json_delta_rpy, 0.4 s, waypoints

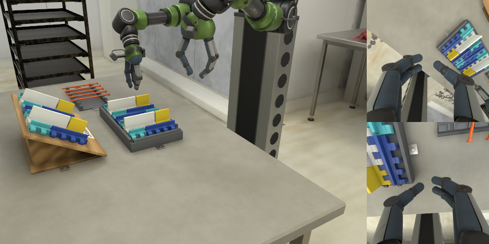R 441 -152 80, 0 0 -100, -18 -98 0, 15, tips 0 -16 145, 12 16 147, -12 16 146. L 482 240 232, 0 0 -100, 48 -88 0, 22, tips 0 20 145, 12 -19 147, -12 -19 147. Base. Camera 1066 879 482, -58 -69 -42, -77 64 1

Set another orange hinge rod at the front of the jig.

{"right": {"position": {"x": 108.2, "y": -118.6, "z": -19.0}, "rotation": {"roll": -0.4, "pitch": 0.1, "yaw": 0.0}, "thumb": {"thumb_x": 0.0, "thumb_y": -0.5, "thumb_z": 0.1}, "index": {"index_x": 0.0, "index_y": 0.5, "index_z": 0.2}, "middle": {"middle_x": 0.0, "middle_y": 0.2, "middle_z": 0.5}}, "left": {"position": {"x": 1.0, "y": -0.2, "z": -0.3}, "grip": 0.18, "thumb": {"thumb_x": 0.0, "thumb_y": -0.2, "thumb_z": -0.2}, "index": {"index_x": 0.0, "index_y": -0.1, "index_z": -0.1}, "middle": {"middle_x": 0.0, "middle_y": -0.5, "middle_z": -0.2}}, "base": {"forward": 0.2, "left": 0.0, "turn_left": 0.0}}
